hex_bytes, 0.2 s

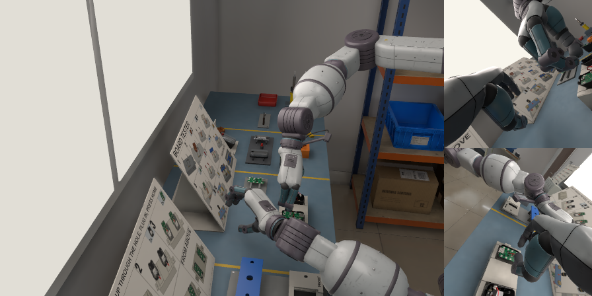R 201 779 1037, -1 100 1, -30 0 -95, 7, tips 24 39 134, 26 77 136, 9 54 92. L 48 771 982, -51 70 49, 30 68 -67, 57, tips 21 -19 153, 30 -97 155, 5 -97 154. Base. Camera 1660, 0 49 87, 100 0 0

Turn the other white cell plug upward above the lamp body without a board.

8267DE7FE80D78B81DF1A800800800800800800800800800800800800800800800850800800800800800800800800800800800800
